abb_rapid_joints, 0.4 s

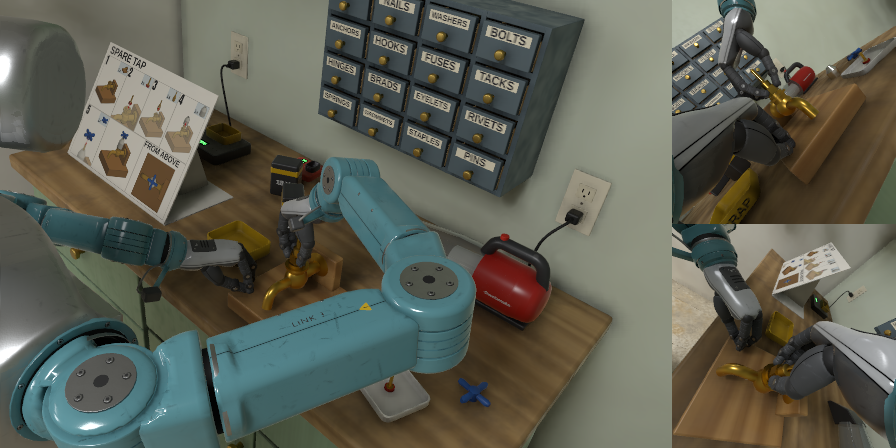R joints 107 34 -97 93 106 -53 -14, 515 -60 133, 0 -1 -100, 34 94 -1, 16, tips 15 31 124, 24 60 124, 6 64 125. L joints 51 33 -70 129 2 -66 58, 461 8 50, 42 -25 -88, -75 44 -48, 0, tips 14 -47 122, 20 -53 126, 4 -49 125. Torso joints 305. Base. Camera -94 -546 713, 69 47 -55, 62 -78 11
T_ROB_R: MoveAbsJ [106.5,33.9,-96.6,93.4,106.1,-52.5,-14.3], vmax, fine, tool0;
T_ROB_R: g_MoveTo 16.0;
T_ROB_R: Set_thumb [15.3,31.3,123.6];
T_ROB_R: Set_index [23.5,60.4,124.0];
T_ROB_R: Set_middle [6.1,64.0,124.9];
T_ROB_L: MoveAbsJ [51.1,33.3,-69.8,129.2,1.7,-65.8,57.6], vmax, fine, tool0;
T_ROB_L: g_MoveTo 0.0;
T_ROB_L: Set_thumb [13.6,-47.3,121.7];
T_ROB_L: Set_index [19.7,-52.7,126.0];
T_ROB_L: Set_middle [3.8,-49.4,124.9];
Set_torso [305.0];
Set_base [0.0,0.0,0.0];

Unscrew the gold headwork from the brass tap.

T_ROB_R: MoveAbsJ [98.3,18.5,-84.9,60.7,123.9,-85.8,-75.0], vmax, fine, tool0;
T_ROB_R: g_MoveTo 0.9;
T_ROB_R: Set_thumb [11.6,45.3,119.1];
T_ROB_R: Set_index [22.3,56.6,122.8];
T_ROB_R: Set_middle [5.7,55.2,121.7];
T_ROB_L: MoveAbsJ [50.7,33.4,-70.1,128.0,1.9,-64.9,57.7], vmax, fine, tool0;
T_ROB_L: Set_thumb [16.6,-58.1,117.3];
T_ROB_L: Set_index [20.2,-38.0,120.0];
T_ROB_L: Set_middle [4.4,-43.9,122.5];
Set_base [0.0,-0.1,0.0];
